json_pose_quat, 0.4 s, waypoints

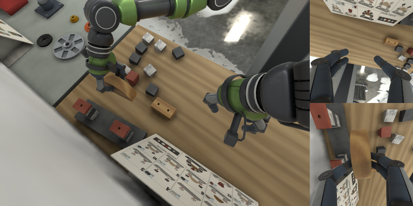R 617 -396 210, 0 0 -100, -98 -18 0, 30, tips 0 -23 144, 12 24 146, -12 24 146. L 530 -33 321, -12 -1 -99, 20 -98 -1, 60, tips 0 39 145, 12 -38 146, -12 -38 147. Base. Camera 722 -28 739, -23 -36 -91, -66 74 -13
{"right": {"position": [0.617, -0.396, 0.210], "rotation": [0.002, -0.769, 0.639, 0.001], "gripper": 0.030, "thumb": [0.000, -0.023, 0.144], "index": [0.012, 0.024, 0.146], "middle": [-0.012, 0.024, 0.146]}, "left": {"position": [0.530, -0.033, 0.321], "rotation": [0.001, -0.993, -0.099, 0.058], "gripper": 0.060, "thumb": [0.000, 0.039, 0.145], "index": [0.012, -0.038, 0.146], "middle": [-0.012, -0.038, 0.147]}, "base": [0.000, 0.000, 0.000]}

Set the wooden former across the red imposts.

{"right": {"position": [0.706, -0.399, 0.204], "rotation": [0.002, -0.769, 0.639, 0.000], "gripper": 0.016, "thumb": [0.000, -0.003, 0.136], "index": [0.012, 0.006, 0.140], "middle": [-0.012, 0.007, 0.141]}}
